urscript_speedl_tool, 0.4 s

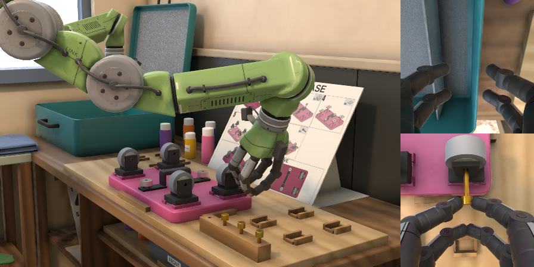R 101 319 1111, -23 90 37, 85 0 53, 7, tips 19 -12 146, 18 12 146, -18 4 143, -18 -6 143. L -269 248 1796, 0 100 0, 53 0 -85, 43, tips 18 30 146, 18 -29 146, -18 -29 146, -18 29 146. Base. Camera 404, 0 19 98, 100 0 0

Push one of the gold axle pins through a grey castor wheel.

speedl(in_tool([0.011, 0.000, 0.005, 0.00, 0.00, 0.00]), a=5) # right
rq_move(255) # right
set_thumb([0.000, 0.000, 0.000]) # right
set_index([0.000, 0.000, 0.000]) # right
set_middle([0.000, 0.000, 0.000]) # right
set_ring([0.000, 0.000, 0.000]) # right
speedl(in_tool([0.000, 0.000, 0.000, 0.00, 0.00, 0.00]), a=5) # left
rq_move(168) # left
set_thumb([0.000, 0.000, 0.000]) # left
set_index([0.000, 0.000, 0.000]) # left
set_middle([0.000, 0.000, 0.000]) # left
set_ring([0.000, 0.000, 0.000]) # left
set_base([0.000, 0.000, 0.000])
